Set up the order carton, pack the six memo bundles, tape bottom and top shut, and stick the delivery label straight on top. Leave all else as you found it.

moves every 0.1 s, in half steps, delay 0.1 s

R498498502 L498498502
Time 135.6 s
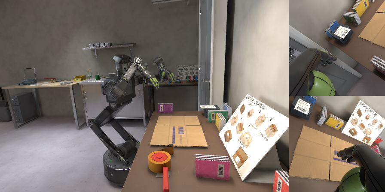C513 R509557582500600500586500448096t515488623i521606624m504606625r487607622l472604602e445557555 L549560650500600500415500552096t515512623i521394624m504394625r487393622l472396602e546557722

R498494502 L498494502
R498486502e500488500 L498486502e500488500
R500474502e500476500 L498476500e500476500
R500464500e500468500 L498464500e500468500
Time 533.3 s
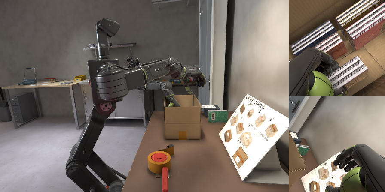C513 R563539465538588527572453551047t515516624i521577626m504578625r487578622l473579609e476515384 L544607548466593486408469522032t516479624i522431626m505432626r488435622l473437609e482557614

Lt499507499i500490499m500490499r501493500l500487501
Lt499505500m500489500r500489500l500487500
Li499495499m499490499r499492500l500489500
Lt499500500i499499500l500495499
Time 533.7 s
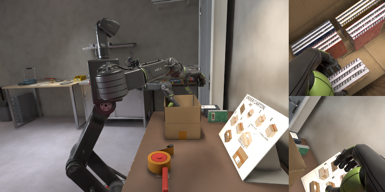C513 R563539465538588527572453551047t515516624i521577626m504578625r487578622l473579609e476515384 L544607548466593486408469523048t515486624i522423625m505424625r489427622l473425610e482557614

L498482502t499498500i499501500
L498454500
L500432500t500497500m500500501
L500422498t500497501m500502501
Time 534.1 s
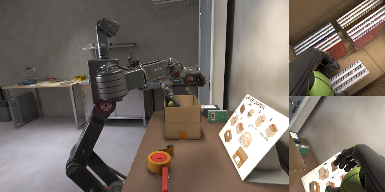C513 R563539465538589527572453551047t515516624i521577626m504578625r487578622l473579609e476515384 L544605548466593486408469522051t515487624i521422625m504419625r488423622l473421609e483555614

L500418498m500504500
L499414496t500499500
L501408494m500502500
L501406494
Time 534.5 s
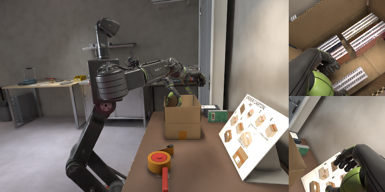C513 R563539465538588527572453551047t515516624i521577626m504578625r487578622l473579609e476515384 L545585547466593486407469522046t515484625i521423625m504422625r488423622l473420609e487548615

L503406494e529448494
L503406494e527448494
L501428496
L498466500
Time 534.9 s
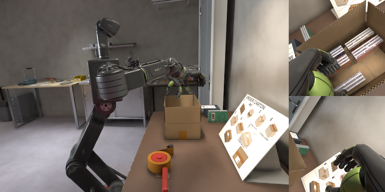C513 R563539465538588527572453551047t515516624i521577626m504578625r487578622l473579609e476516384 L546568546466593486407469522046t515484624i521423625m504422625r488422622l473420609e493538614

hold
L498498502
hold
B501500503
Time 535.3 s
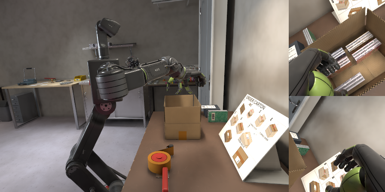C513 R563539465538589527572453551047t515516624i521577626m504578625r487578622l473579609e476516384 L546561545466593486408469522046t515484624i521423625m504422625r488422622l473420609e494536613

B505501512
B510501524
B516502537
B521503548
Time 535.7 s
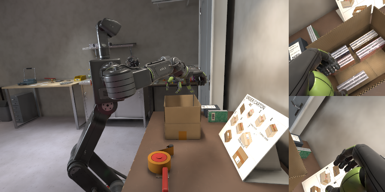C513 R566539470537588529570453554047t515516624i521577626m504578625r487578622l473579609e483516386 L546561549466593485407469519046t515484624i521423625m504422625r488422622l473420609e492536616

B525503557
B528504566
B529504571
B531505574
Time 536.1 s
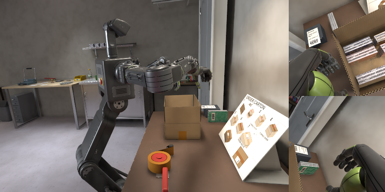C513 R584539502531589535558453567047t515516624i521577626m504578625r487578622l473579609e514516400 L548561576470593479405469500046t515484624i521423625m504422625r488422622l473420609e484536629

B532505575
B531505574
B529504570
B527504565
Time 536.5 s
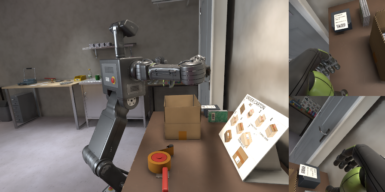C513 R594539537523589540544454577047t515516624i521577626m504578625r487578622l473579609e550516426 L544561602474593473407469481046t515484624i521423625m504422625r488422622l473420609e468536642

B524503556
B520503546
B515502536
B510501524
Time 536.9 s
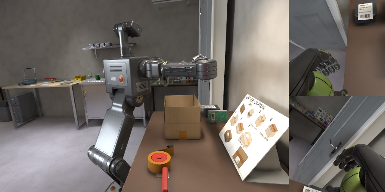C513 R597539571515589544528454584047t515516624i521577626m504578625r487578622l473579609e572516452 L536561626480593469412469464046t515484624i521423625m504422625r488422622l473420609e455536650

B504500511
hold
hold
hold
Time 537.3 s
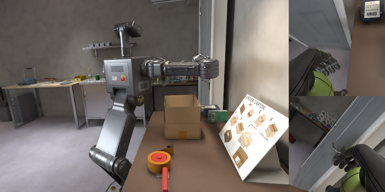C513 R596539576514588545526453585047t515516624i521577626m504578625r487578622l473579609e577516458 L534561629481593468413469461046t515484624i521423625m504422625r488422622l473420609e451536652

hold
hold
hold
hold
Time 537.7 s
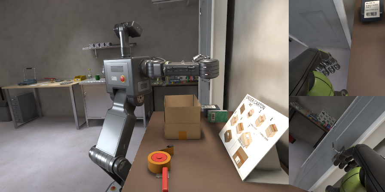C513 R597539576514589544526454585047t515516624i521577626m504578625r487578622l473579609e578516459 L534561629481593468413469462046t515484624i521423625m504422625r488422622l473420609e451536652

hold
R518512488486496502500 L460482525510498487500
R541530479469492506500 L424468550521496477500
R546534476465492507500 L407464562524494473500
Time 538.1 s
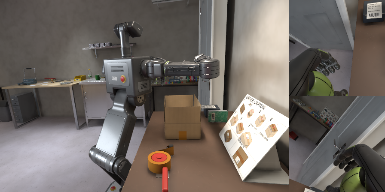C513 R600542574512592538525460588047t515516624i521577626m504578625r487578622l473579609e578516459 L529559633487595473412477459046t515484624i521423625m504422625r488422622l473420609e447536653

R544534474465492507500 L407466562524496473500
R546534472465490507500 L409466558524496473500
R546536472465490507500 L413466557524496475500
R546538474465492505500 L413466557524496475500
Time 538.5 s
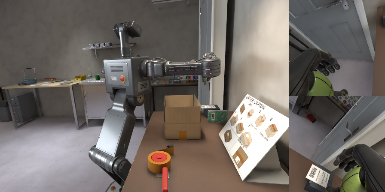C513 R610550568504599513519487597047t515516624i521577626m504578625r487578622l473579609e582515465 L510551647508599491411504454046t515484624i521423625m504422625r488422622l473420609e419535654

R546540476465492505500 L413468557524496473500
R542544476469492506500 L411468558524496473500
R538552477473492504500 L411468558524496475500
R535560479477494503500 L413468557522496475500
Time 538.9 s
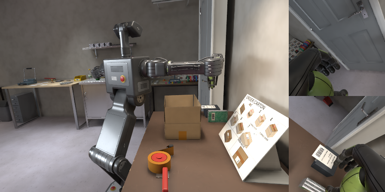C513 R619559562499600491514509599047t515516624i521577626m504578625r487578622l473579609e587516474 L495545659526596508415526454046t515484624i521423625m504422625r488422622l473420609e388528643

R533568478482496501500 L420468553522496475500
R531578480486496502500 L449478533514498484500
R529584482488498500500e509512523
R524592485492498499500e507510519
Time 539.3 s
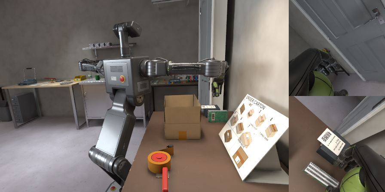C513 R626574557497597476509524597047t515516624i521577626m504578625r487578622l473579609e590518481 L479539670540589522422546457046t515484624i521423625m504422625r488422622l473420609e368509626

R520588487e504518515
R509554491500500500500
hold
hold
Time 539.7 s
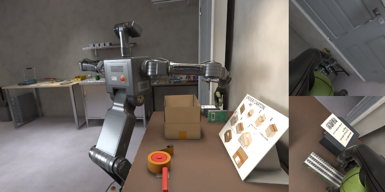C513 R631591554497596472508528596047t515516624i521577626m504578625r487578622l473579609e591521484 L480539670541589522422546457046t515484624i521423625m504422625r488422622l473420609e368509626

hold
R498498500 L498498500
hold
R500500500
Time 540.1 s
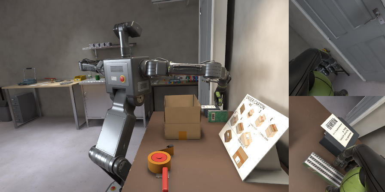C513 R631591554497596473509527596047t515516624i521577626m504578625r487578622l473579609e591521484 L479539670541589522422546457046t515484624i521423625m504422625r488422622l473420609e368509626

hold
hold
hold
R493522505t500493500i500507499m500507500r500508500l500508500
R489544509
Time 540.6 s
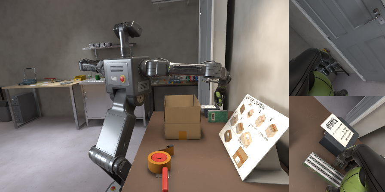C513 R631591555497596473509527596047t515516624i521577626m504578625r487578622l473579609e591521484 L480539670541589522422546457046t515484624i521423625m504422625r488422622l473420609e368509626

R493550507i500506500l500506500
R498544502
R498538500
R498532498
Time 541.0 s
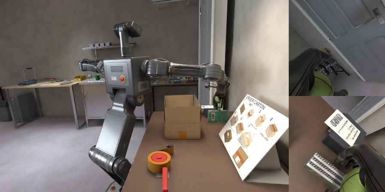C513 R630601556497596472509528596060t515510624i521584625m504584625r487585622l472587609e592525487 L480539670541589522422546457046t515484624i521423625m504422625r488422622l473420609e368509626

R498528498
R496524497
R498514498
hold
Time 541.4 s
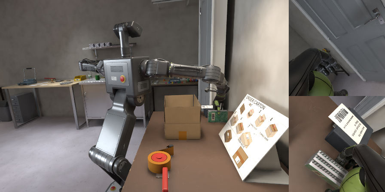C513 R630608556497596472509528596060t515509624i521584625m504585625r487585622l472587609e592528489 L480539670541589522422546457046t515484624i521423625m504422625r488422622l473420609e368509626

R498498500
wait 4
R498496498
hold
hold
